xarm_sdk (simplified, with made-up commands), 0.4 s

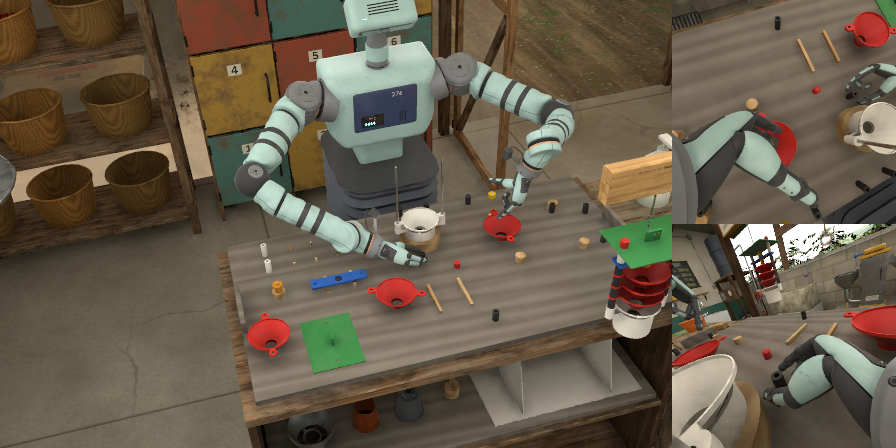R 485 -28 42, -23 85 -47, 97 26 0, 18, tips 13 18 105, 13 60 106, 5 37 62. L 456 188 151, -65 -48 -58, -66 -1 75, 61, tips 13 11 103, 13 -89 104, 5 -37 63. Base. Camera 1873 -493 1306, -78 14 -62, 24 97 -8
right.set_servo_cartesian([485.2, -28.0, 42.1, 179.4, -62.1, 105.6])
right.set_gripper_position(187)
right.move_thumb(13.0, 18.1, 104.7)
right.move_index(13.0, 60.1, 105.5)
right.move_middle(5.3, 36.7, 62.3)
left.set_servo_cartesian([455.7, 187.6, 150.6, 127.9, -18.2, -67.3])
left.set_gripper_position(642)
left.move_thumb(12.7, 10.5, 103.2)
left.move_index(13.1, -89.2, 103.7)
left.move_middle(5.3, -36.7, 62.6)
base.move(0.0, 0.0, 0.0)

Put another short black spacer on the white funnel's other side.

right.set_servo_cartesian([485.7, -29.2, 42.5, 179.4, -62.1, 105.6])
right.set_gripper_position(56)
right.move_thumb(13.0, 28.5, 102.8)
right.move_index(13.0, 51.2, 103.7)
right.move_middle(5.3, 36.7, 60.3)
left.set_servo_cartesian([433.6, 190.2, 141.4, 132.8, -23.7, -74.7])
left.set_gripper_position(399)
left.move_thumb(12.8, -4.5, 104.1)
left.move_index(13.1, -69.8, 105.4)
left.move_middle(4.7, -36.6, 62.4)
